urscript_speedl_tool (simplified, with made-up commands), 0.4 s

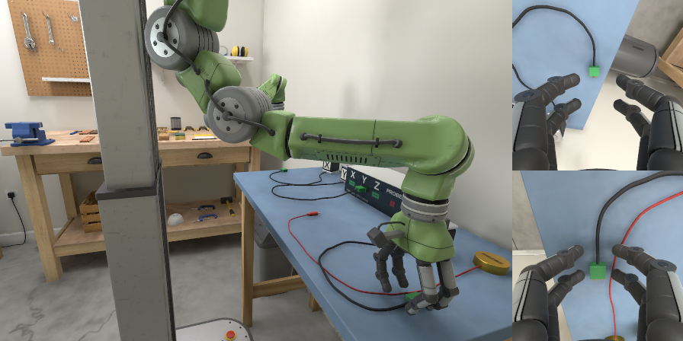R 265 322 365, 4 100 1, -29 0 96, 34, tips 18 -24 147, 18 26 147, -18 26 147, -18 -26 147. L 109 215 1151, 11 99 12, -56 -4 83, 43, tips 18 30 146, 18 -30 146, -18 -30 147, -18 30 147. Base. Camera 350, 1 29 96, 100 -2 0

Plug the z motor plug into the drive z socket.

right: speedl(in_tool([0.000, -0.003, 0.027, 0.00, 0.08, 0.00]), a=5)
right: rq_move(218)
right: set_thumb([0.000, 0.023, 0.000])
right: set_index([0.000, -0.017, 0.000])
right: set_middle([0.000, -0.017, 0.000])
right: set_ring([0.000, 0.017, 0.000])
left: speedl(in_tool([0.000, -0.001, 0.000, 0.00, 0.00, 0.00]), a=5)
left: rq_move(167)
left: set_thumb([0.000, 0.000, 0.000])
left: set_index([0.000, 0.000, 0.000])
left: set_middle([0.000, 0.000, 0.000])
left: set_ring([0.000, 0.000, 0.000])
set_base([0.000, 0.000, 0.000])
